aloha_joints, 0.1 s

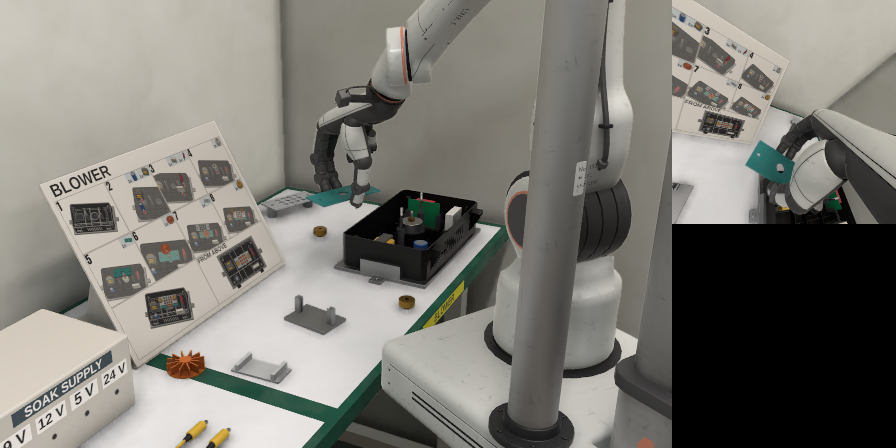R joints 5 -4 132 17 17 -31, 563 -1 173, 3 0 -100, 100 6 3, 52, tips 21 29 176, 33 102 178, 9 103 177, -14 60 80, -31 59 73. Torso joints 505. Camera -547 704 632, 79 -49 -37, -53 -85 0
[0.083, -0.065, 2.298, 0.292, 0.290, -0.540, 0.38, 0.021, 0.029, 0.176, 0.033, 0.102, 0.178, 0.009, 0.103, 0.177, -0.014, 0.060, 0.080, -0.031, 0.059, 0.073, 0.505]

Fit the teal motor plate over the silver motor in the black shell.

[0.174, -0.020, 2.249, 0.536, 0.362, -0.929, 0.27, 0.022, 0.036, 0.176, 0.033, 0.099, 0.178, 0.009, 0.100, 0.177, -0.014, 0.060, 0.080, -0.031, 0.059, 0.073, 0.505]
